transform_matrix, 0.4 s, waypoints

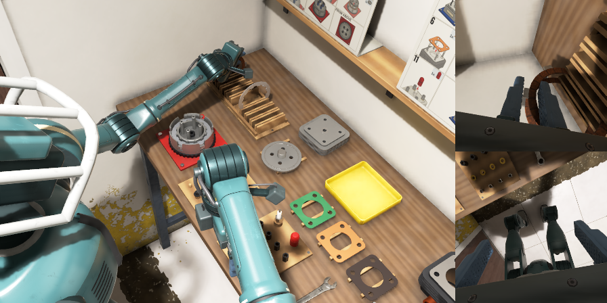R 349 -49 288, 0 0 -100, 0 -100 0, 110. L 624 650 114, 62 64 -46, -51 -11 -85, 20. Base. Camera 214 -482 1047, 21 63 -75, 95 -32 0
right matrix: 1.000 0.000 0.000 0.349 0.000 -1.000 0.000 -0.049 0.000 0.000 -1.000 0.288; gripper: 0.110
left matrix: 0.593 -0.511 0.623 0.624 -0.764 -0.112 0.636 0.650 -0.255 -0.852 -0.456 0.114; gripper: 0.020
base: 0.000 0.000 0.000

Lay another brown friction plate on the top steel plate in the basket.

right matrix: 1.000 0.000 0.000 0.349 0.000 -1.000 0.000 -0.048 0.000 0.000 -1.000 0.288
left matrix: 0.592 -0.511 0.623 0.625 -0.764 -0.110 0.636 0.650 -0.257 -0.852 -0.456 0.118; gripper: 0.000
